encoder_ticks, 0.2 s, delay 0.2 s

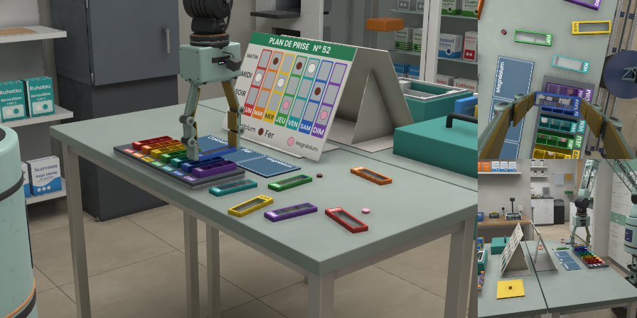R joints -17 46 117 -3 17 108, 684 190 77, 1 -2 -100, -100 -4 -1, 109. Torso joints 262. Base. Camera -243 -1112 546, 58 76 -30, 79 -61 -1
1858,2569,3378,2009,2242,3275,109,262,0,0,2048

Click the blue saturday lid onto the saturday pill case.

1836,2578,3384,2042,2230,3289,100,262,0,0,2048
